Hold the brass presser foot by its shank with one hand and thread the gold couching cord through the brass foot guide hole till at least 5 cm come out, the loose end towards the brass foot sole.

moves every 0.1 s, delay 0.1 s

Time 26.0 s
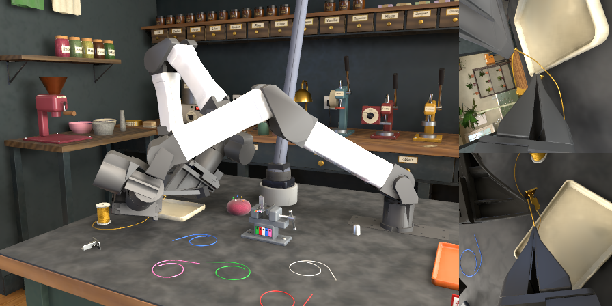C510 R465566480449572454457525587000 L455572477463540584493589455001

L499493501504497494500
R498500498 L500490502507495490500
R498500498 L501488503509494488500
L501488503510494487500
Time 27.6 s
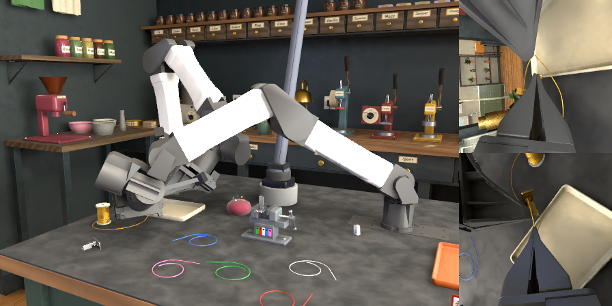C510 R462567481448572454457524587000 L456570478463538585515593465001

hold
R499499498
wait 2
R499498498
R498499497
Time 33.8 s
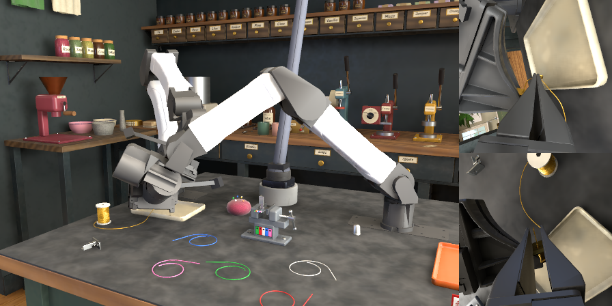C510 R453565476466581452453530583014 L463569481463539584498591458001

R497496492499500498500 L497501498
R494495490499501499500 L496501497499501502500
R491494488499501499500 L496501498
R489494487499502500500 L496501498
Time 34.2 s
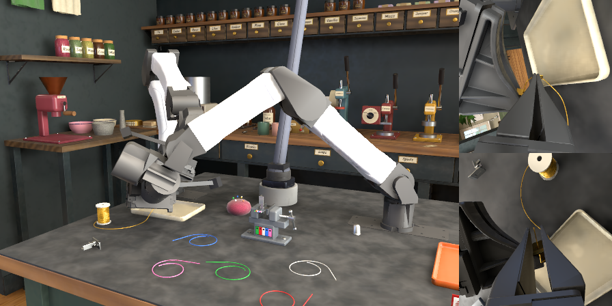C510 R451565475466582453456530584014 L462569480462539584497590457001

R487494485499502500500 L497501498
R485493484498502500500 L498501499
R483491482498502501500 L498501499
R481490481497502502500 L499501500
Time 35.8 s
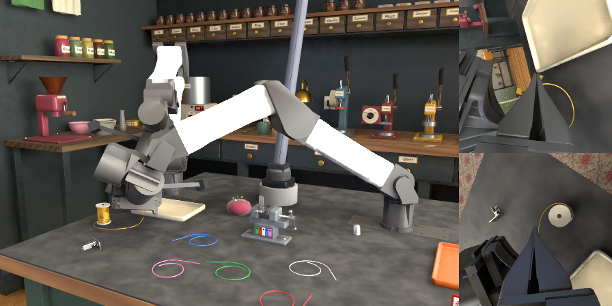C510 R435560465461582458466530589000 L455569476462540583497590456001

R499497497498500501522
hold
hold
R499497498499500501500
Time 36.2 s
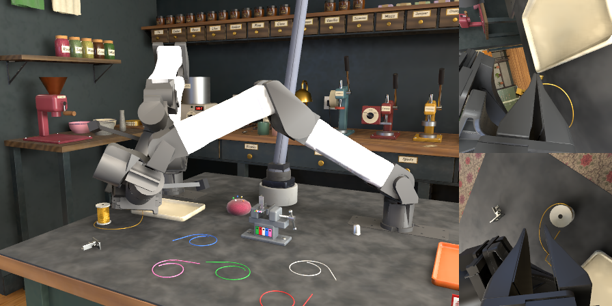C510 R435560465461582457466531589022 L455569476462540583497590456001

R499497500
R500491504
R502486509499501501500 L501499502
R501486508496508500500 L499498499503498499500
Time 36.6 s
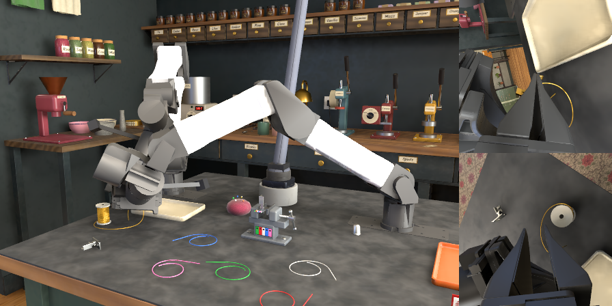C510 R435559464462581456466532588022 L455569476462540583497590456001

R500491506493517498500 L498497496504494498500
R497496504489527495500 L497497492505489496500
R495497503484536492500 L494493490506485497500
R494497504481542489500 L490491486505482498500
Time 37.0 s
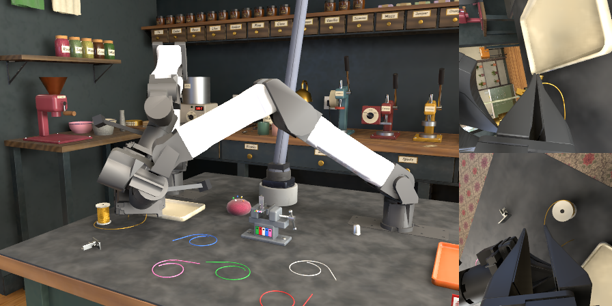C510 R436556465459580456476537590022 L457570475460539583504591459001

R494498505480545487500 L487492485504480498500
R496499505481547485500 L485492484503479499500
R497501506483547483500 L485491484503478499500
R500502505485547481500 L485492484503478499500
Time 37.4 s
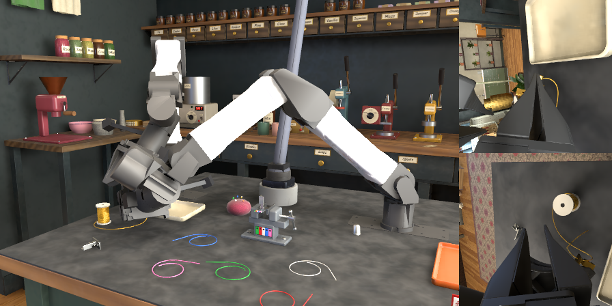C510 R435555464452578460515552584022 L457570472449538577515592464001

R501503506487546480500 L485491484502477499500
R503505506489545478500 L485491484501477499500
R504506506491544476500 L485490484501476498500
R507507506493544474500 L485490484501476498500
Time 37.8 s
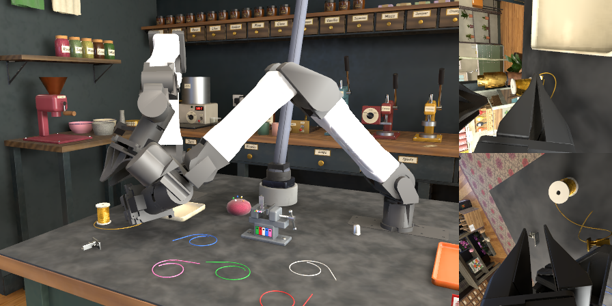C510 R434555463451581469555557561022 L455570469437539567526592470001

R509508506495543472500 L486491484500475498500
R511509506497542471500 L487492484500475499500
R513509506499541470500 L487492484499474499500
R514508505501541469500 L487492483499474499500
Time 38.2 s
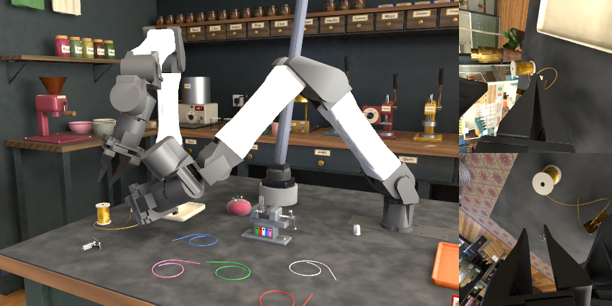C510 R434556461461590480585543529022 L454569466427542553535591477001

R516507504503540468500 L487491483499473500500
R517506503504540468500 L488491483498473500500
R518505503506539468500 L489492483498473500500
R519504502507539468500 L489491483497473501500
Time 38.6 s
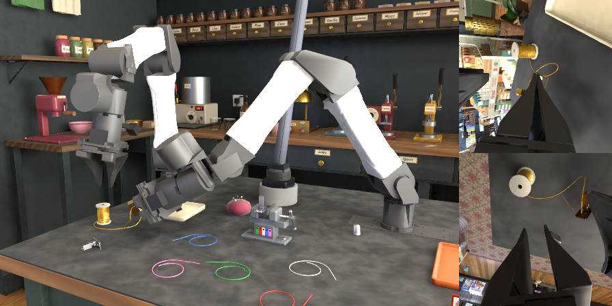C510 R435557460481598490598518493022 L453568463418545536542589484001

R519503501509539469500 L490491482497472501500
R519502500510540469500 L490492481497472501500
R518501499512541470500 L491492481497472502500
R518499498513541471500 L491492480497472503500
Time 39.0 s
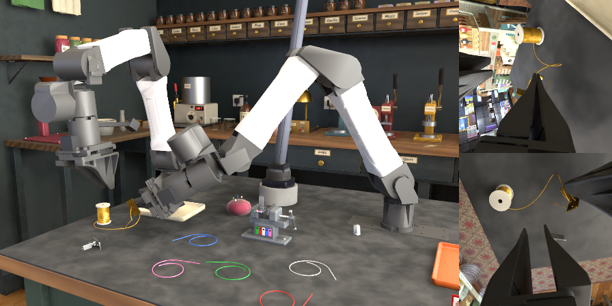C510 R436559459506600498591494459022 L451567461413547516546588492001

R517498497514541472500 L493492480497472503500
R517497495515541474500 L493491480496471504500
R516496494516542475500 L493491480496471504500
R515496493518542477500 L494494480496471505500
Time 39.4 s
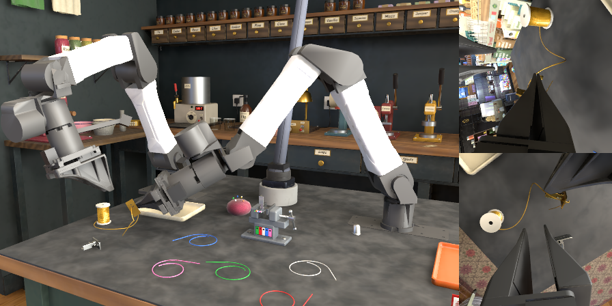C510 R438560458530595503566481428022 L450567458412547494547588499001

R514496493519543479500 L495497479496471506500
R513496492520543481500 L496496479496471506500
R511495491520544483500 L496494479496471507500
R509495489521545485500 L496493479496471507500
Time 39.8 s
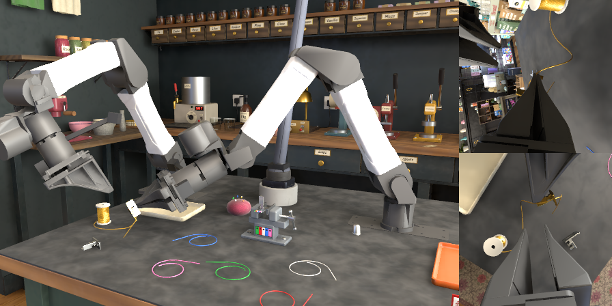C510 R440560457548588502531486406022 L449568455414544472544590506001

R506494488522545487500 L497493479496471508500
R504495486523545490500 L498493479496472509500
R502496485523545493500 L499494479496472509500
R501496486522542495500 L500494480497474509500
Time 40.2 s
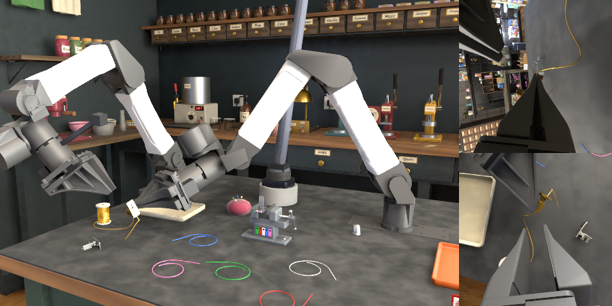C510 R442560455558582499491504400022 L449568452421539452538592512001

R499498487519538498500 L501493482497477509500
R498499488515531499500 L501494484498481508500
R498499490511523500500 L502495487498485506500
hold
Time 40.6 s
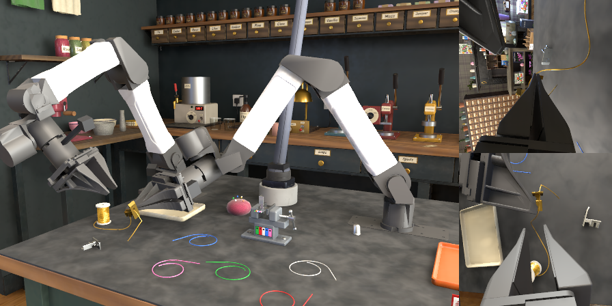C510 R442559453559581494460522411022 L448567449430533437530594516001

hold
R498499495502506500500 L501497496500496503500
L500498497
hold
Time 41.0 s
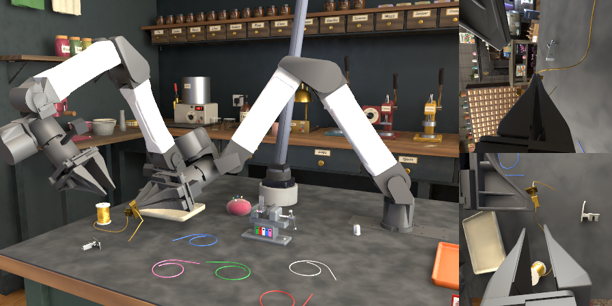C510 R442559452558581493452527416022 L449567447433531433527595516001

hold
R500498498499501500500
R501500498
R505509500500500502500
R510519501502499505500
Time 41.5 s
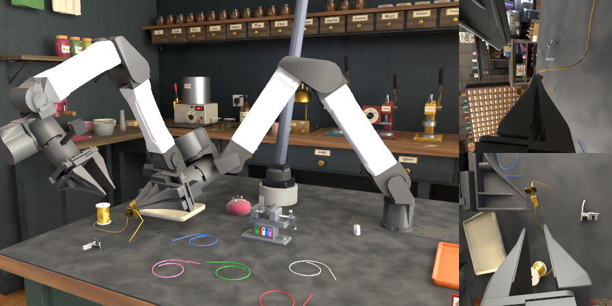C510 R442560451558581493452527417022 L449567447433531433527595516001

R513527502503499508500
R513531501503498510500
R510532499502499510500
R507529497
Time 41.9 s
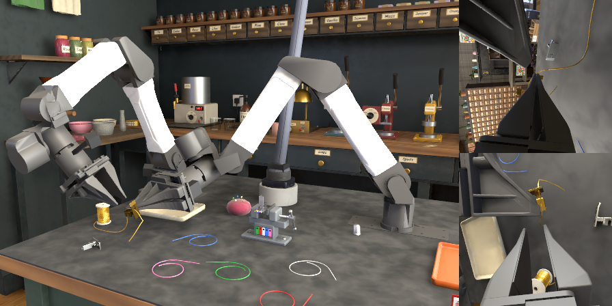C510 R447566453555583498453529417022 L449567447433531433527595516001

R504522496
R500514495499501505500
R498508495
hold
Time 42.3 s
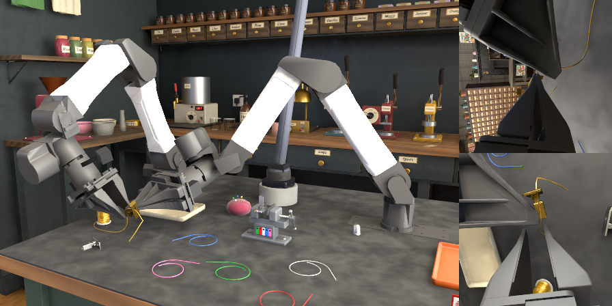C510 R450572453551586499452528417022 L449567447433531433527595516001

hold
R498502499500500502478
hold
hold
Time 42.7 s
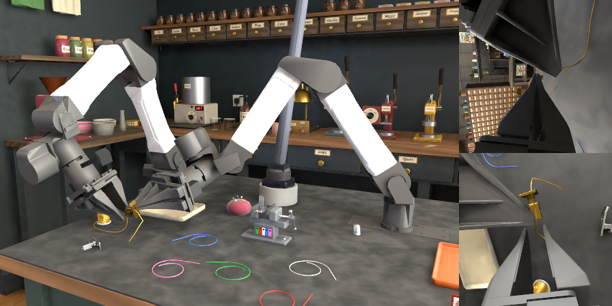C510 R449573453550586499452527417009 L449567447433531433527595516001

hold
R499500500
R498499500499500502500 L501499498
R497497500499499504500 L502500497
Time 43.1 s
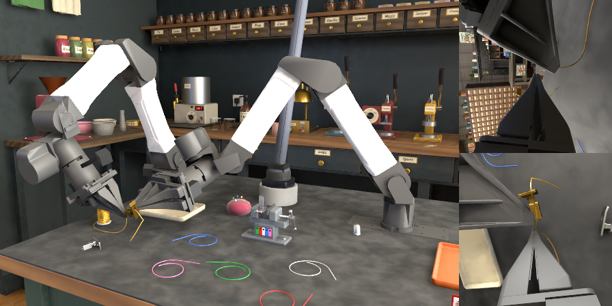C510 R449573453550586499452527417000 L449567447433531433527595516001

R495496500499497506500 L503498497
R493495500498495508500 L504496497
R491495500498494511500 L504493497
R489496501498492512500 L504491496
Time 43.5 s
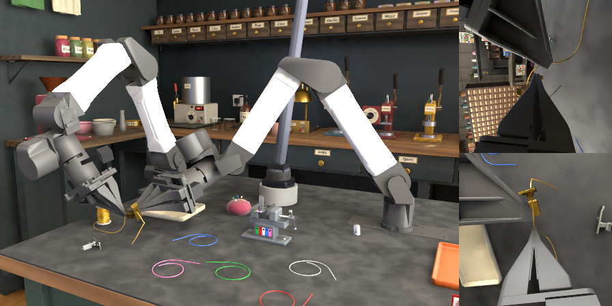C510 R448572452546589498452523415000 L450568446433531432528595516001

R487497500498491514500 L505490496
R485499499498490515500 L506490496
R484500499498490516500 L507490495
R484501499498489516500 L507490495
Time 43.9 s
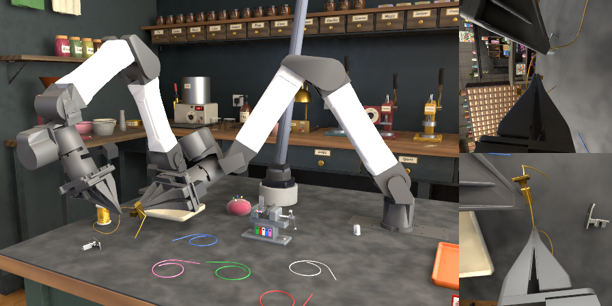C510 R445571451536593499456516412000 L452566445434531432527595517001

R483503500497489516500 L509490494
R483505501497489516500 L510490494
R483506501496489517500 L511490494
R483507500496489517500 L511490494
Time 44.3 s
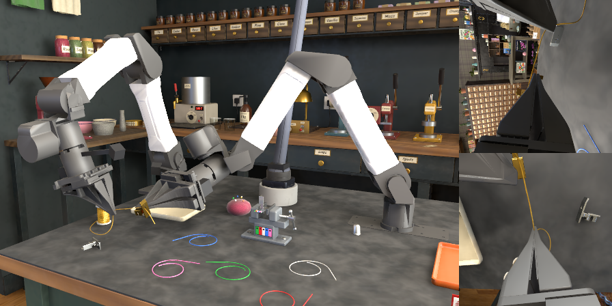C510 R442571451524597500463509408000 L455565443434531431527595517001

R483507499496490516500 L511490493
R482508497497491515500 L512490493
R483508497497493511500 L511490493
R484509496 L509490495
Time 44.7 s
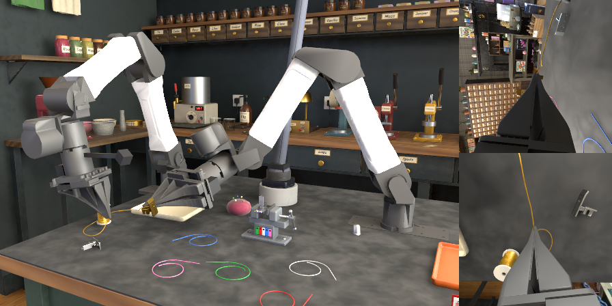C510 R438573452511599499470502405000 L459563441435531431527595517001

R487507497 L507491497
R491506497 L504492498
L502494499
R497503499
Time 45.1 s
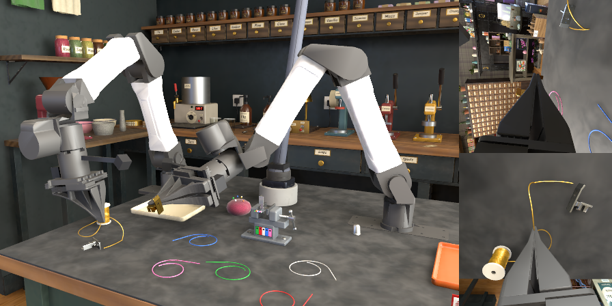C510 R435575451507600498472500404000 L462562439434531431526595517001

hold
hold
R503492504500488503500 L505491499
R508482509500478504500 L511488498
R510474512500468505500 L517485497
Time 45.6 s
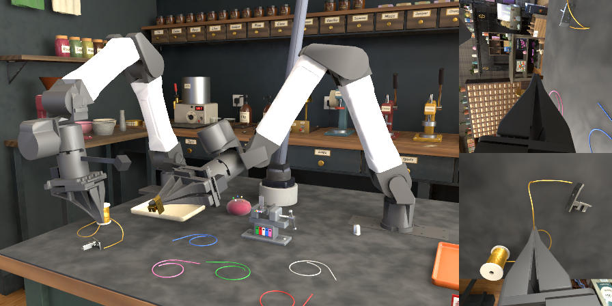C510 R435575451506600497474499404000 L462562439434531432526595517001

R513471514501462505500 L519485497
R512475516503460505500 L520485497
R510482516503459505500 L520486496
R504498513503462504500 L520487496
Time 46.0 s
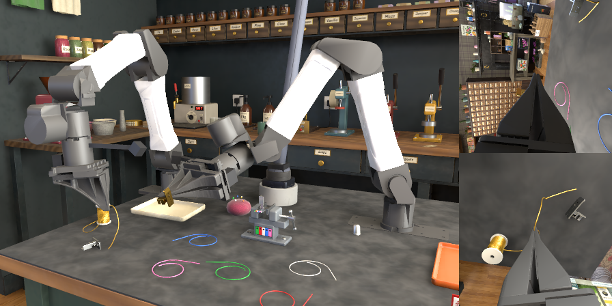C510 R439568452502600497503497400000 L468557438434530431525595517001

R498515509502465503500 L519489497
R490525504501472503500 L514493498
R485530498500479504500
R480527492497486506500
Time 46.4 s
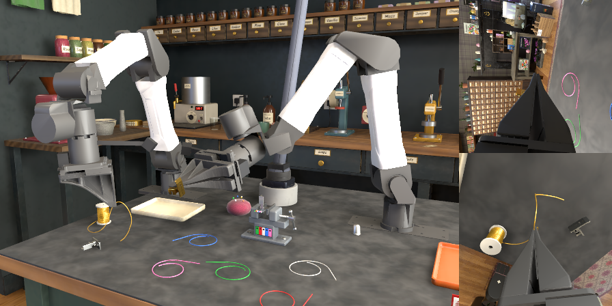C510 R440569455501600500534500406000 L473552436433529431523596517001

R477524488496491508500
R475522487495495508500 L502503501
R475520487495497508520
R480515489496498507500
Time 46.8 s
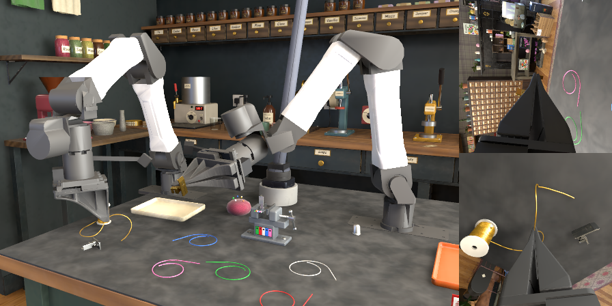C510 R435576454496600499544501410000 L474552436433529431524596517001

hold
R492505494
R497502497499500501500
R505496502501506496500
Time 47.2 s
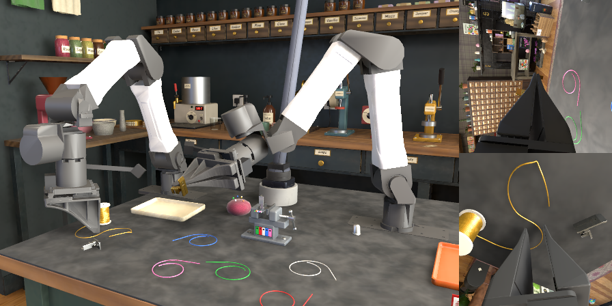C510 R431579451492600496545500411020 L474552436433529431524596517001

R514489506504514492500
R523487508504523491500
R529488511503530492500
R532491512502535494500
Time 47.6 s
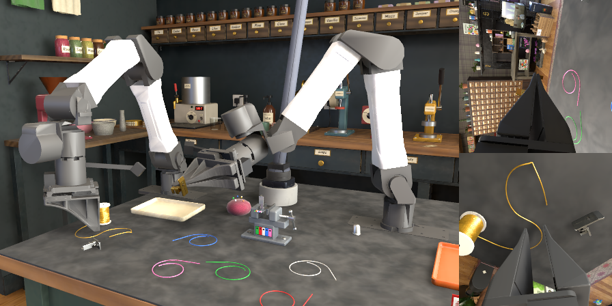C510 R432578451494600497538499408020 L474552436433529431524596517001

R532495511501538496500
R531498508500539497500
R528499507500538498500
R520499503499531499500
